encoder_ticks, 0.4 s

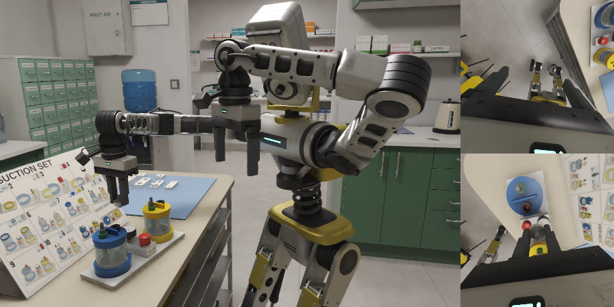R joints 94 25 -82 73 -89 100 18, 530 -130 183, -1 0 -100, 51 -86 0, 28. L joints 140 44 -108 106 128 -99 59, 361 182 333, 0 0 -100, 0 -100 0, 110. Torso joints 422. Base. Camera 715 728 520, -51 -82 -25, -85 53 -1
3123,2328,1109,2875,1039,3191,2252,28,3643,2549,817,3250,3509,927,2716,110,422,0,0,2048

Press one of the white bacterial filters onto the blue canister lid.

3109,2236,1096,2757,1016,3161,2222,0,3643,2550,817,3251,3509,927,2716,110,422,0,0,2048
